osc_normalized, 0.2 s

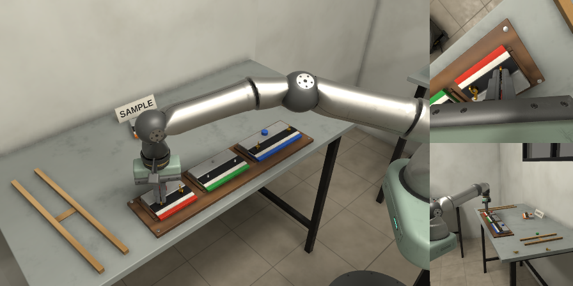R 736 156 60, 0 0 -100, 94 33 0, 2. Camera 481 813 768, 13 -78 -61, -99 -17 0

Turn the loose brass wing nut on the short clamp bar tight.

[0.003, -0.003, -0.007, 0.001, 0.000, -0.023, 0.99]
